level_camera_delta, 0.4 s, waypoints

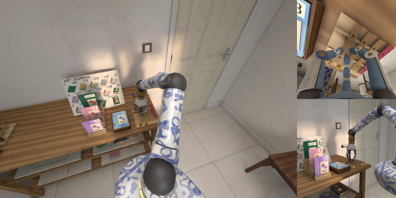R -64 729 607, -7 100 -3, 95 8 30, 18, tips 0 -17 146, 14 9 146, -15 9 147. Base. Camera 1600, 0 70 71, 100 0 0

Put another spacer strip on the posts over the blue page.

R508502501504500491499t500500500i500500500m500501500 B500500500
